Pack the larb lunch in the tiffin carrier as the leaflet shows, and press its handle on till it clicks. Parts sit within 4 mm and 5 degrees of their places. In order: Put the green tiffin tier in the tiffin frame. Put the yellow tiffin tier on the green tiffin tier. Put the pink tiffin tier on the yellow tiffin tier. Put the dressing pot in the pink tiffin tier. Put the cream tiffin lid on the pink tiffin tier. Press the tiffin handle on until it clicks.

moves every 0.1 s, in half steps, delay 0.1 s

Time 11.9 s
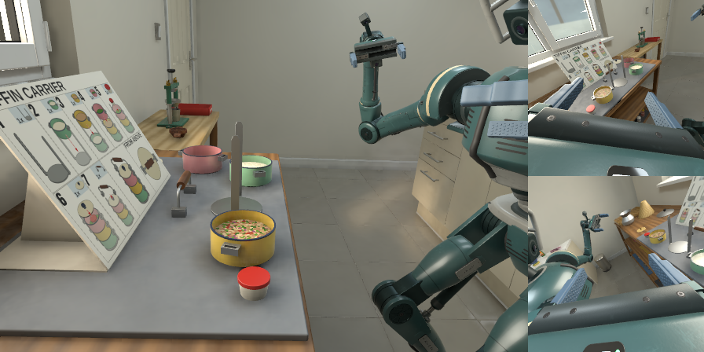C520 R574509495483521404405522522110e600568563 L560518357431516571570541559110e637573326

hold
B502498502
B508492506
B517485512
B525478518
B531473523
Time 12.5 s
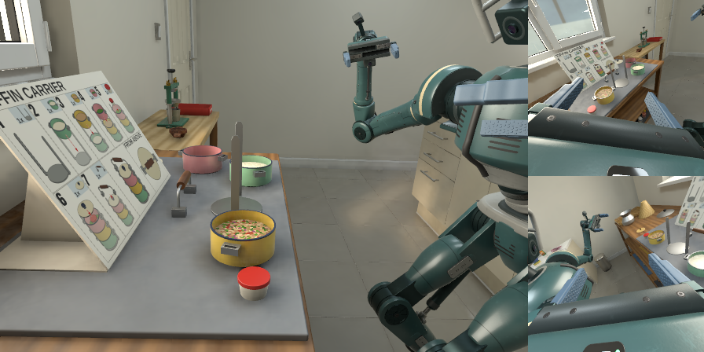C520 R568509496485521403404522519110e594568565 L557518358429516569568541560110e636573328

B535469526
B538467527
B537467527
B534470525
B529474521
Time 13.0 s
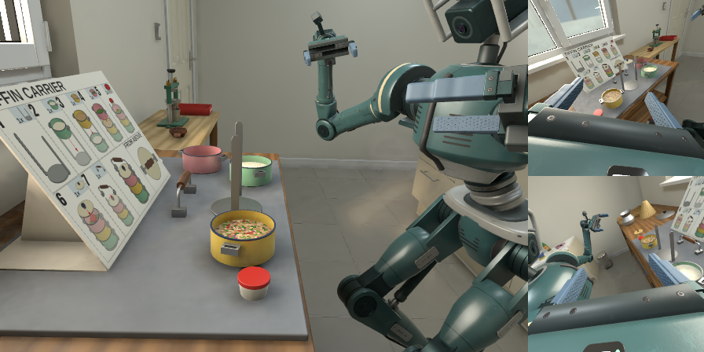C520 R542509500495521402403522510110e563568570 L544518362423516562563541567110e626573338

B523480516
B515486511
B507494506
hold
hold
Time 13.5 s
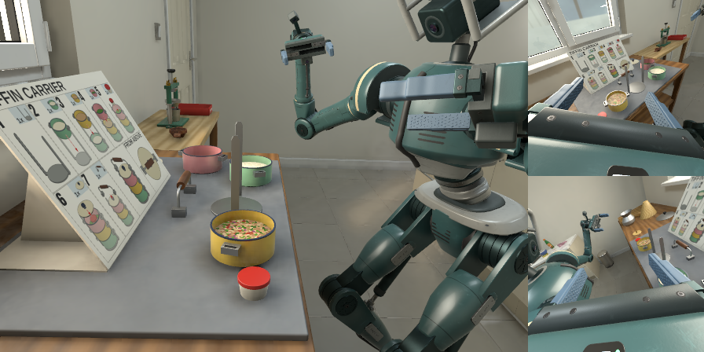C520 R529509501499521402403522506110e544568573 L538518363421516559559541569110e619573344

hold
hold
hold
R496506493503502500496
R489516483508502500483
R478532469517504500500
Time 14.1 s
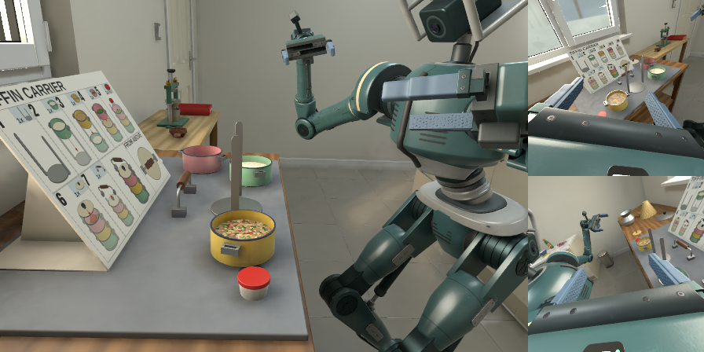C520 R529509500498522402403522506108e544568573 L539518363421516559559541569110e620573344

R468546456524508499478
R461556446530510499500
R457562442534510500477
R457566442534510500500e494424528
R455570446534512500476e469446497
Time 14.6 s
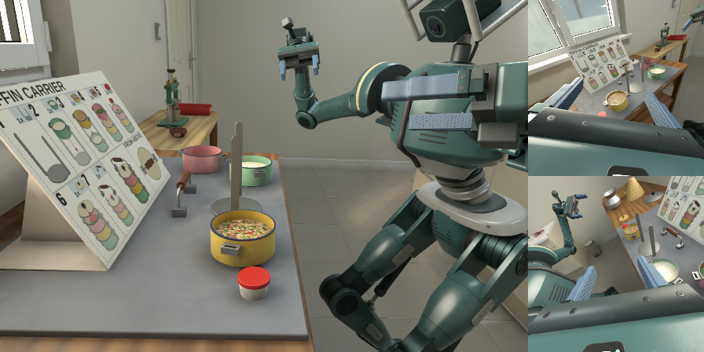C520 R521521488493543410403520517069e545557578 L539518363421516559559541569110e620573344

R457572447534512500500e445474467
R457574447535512499477e433492448
R461578451535512499500e434502438
R464580454535510499500
R468586459535510499500
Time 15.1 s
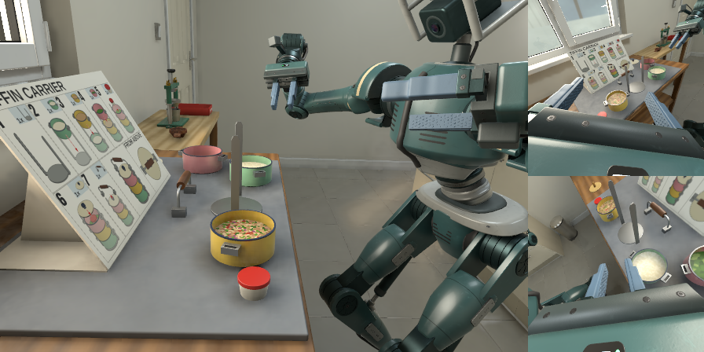C520 R511540475486569429406512531029e532550570 L539518363421516559559541569110e620573344

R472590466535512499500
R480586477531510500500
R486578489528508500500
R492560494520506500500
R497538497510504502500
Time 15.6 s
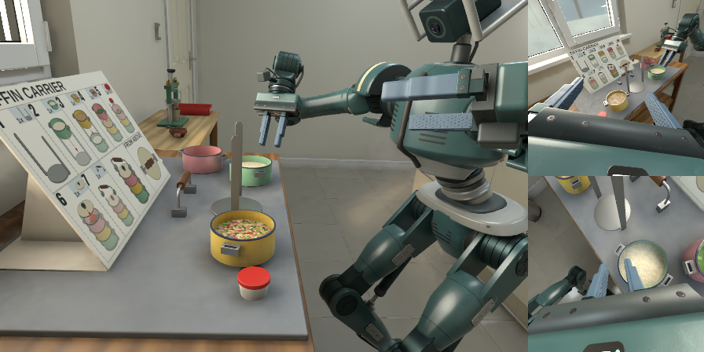C520 R505563467481586453409502541029e522554557 L539518363421516559559541569110e620573344

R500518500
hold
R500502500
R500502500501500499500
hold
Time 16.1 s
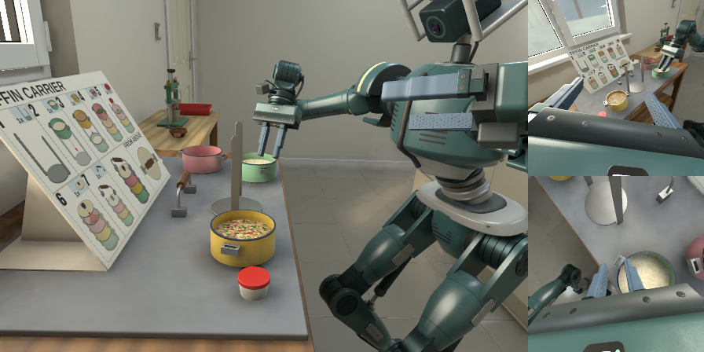C520 R504568466480588457409500542029e522556556 L539518363421516559559541569110e620573344

hold
hold
R504500507
R510504516
R518508530503500497500
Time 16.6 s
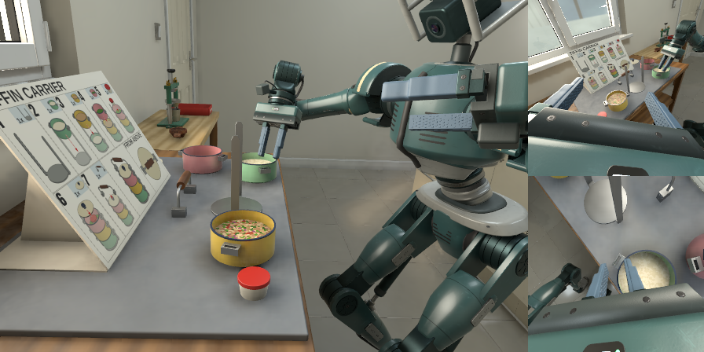C520 R505568467480588458409500542029e522556556 L539518363421516559559541569110e620573344

R522514537506500497500
R517526528
R510536516
R503532506
R501524501
